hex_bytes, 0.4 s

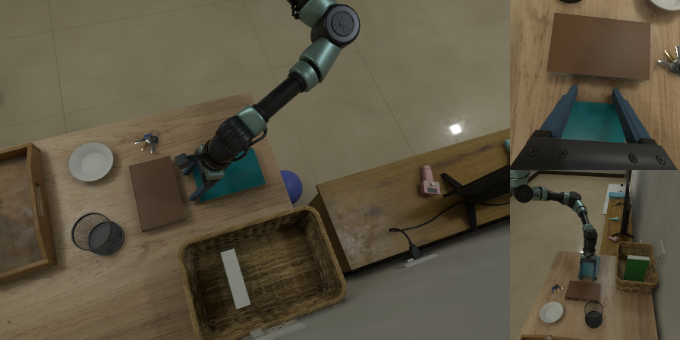R -104 792 266, -45 88 -14, -30 -1 95, 60. Camera 817, 7 93 36, 100 -8 0

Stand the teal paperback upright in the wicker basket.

52D7F568A800800800409
